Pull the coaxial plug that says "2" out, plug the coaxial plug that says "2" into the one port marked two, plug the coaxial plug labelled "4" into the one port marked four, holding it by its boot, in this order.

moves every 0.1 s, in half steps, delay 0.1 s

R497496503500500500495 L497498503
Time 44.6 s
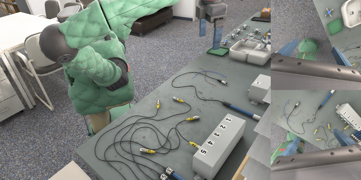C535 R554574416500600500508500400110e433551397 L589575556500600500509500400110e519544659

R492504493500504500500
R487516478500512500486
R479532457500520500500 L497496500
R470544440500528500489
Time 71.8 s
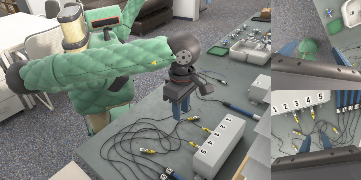C535 R521609365499600501431500428033e399574390 L589575556500600500509500400110e519544659

hold
hold
hold
hold
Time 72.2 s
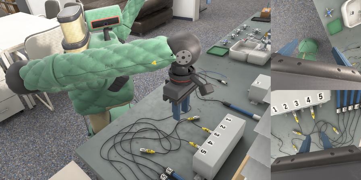C535 R521609365499600501431500428033e399574390 L589575556500600500509500400110e519544659

done
